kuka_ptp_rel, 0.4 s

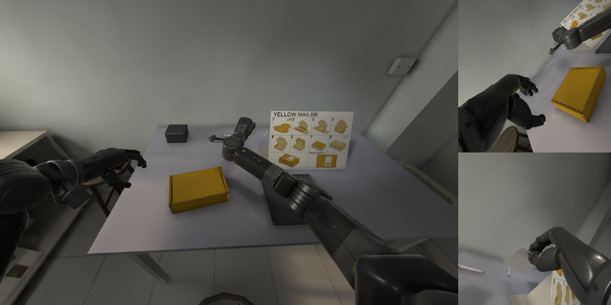R joints 61 19 -55 67 -39 -75 85, 735 -279 196, 63 -52 -57, 44 -36 82, 0, tips 15 42 123, 24 52 125, 6 53 125, -10 43 56, -22 41 51. L joints 40 41 -15 125 56 -77 9, 487 171 239, 31 -20 -93, -76 54 -37, 52, tips 15 -13 124, 24 -81 125, 6 -81 125, -9 -40 66, -22 -39 60. Torso joints 244. Base. Head -15 36. Camera 118 -22 592, 74 -20 -65, -25 -97 2

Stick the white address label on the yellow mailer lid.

R: PTP_REL {A1 -0.09, A2 0.16, A3 0.04, A4 0.42, A5 0.01, A6 -0.17, A7 -0.10}
L: PTP_REL {A1 -0.04, A2 0.06, A3 0.07, A4 0.26, A5 -0.01, A6 -0.08, A7 0.15}
L: GRIP(52.3)
SET_base({forward -0.5, left 0.2, turn_left -0.07})
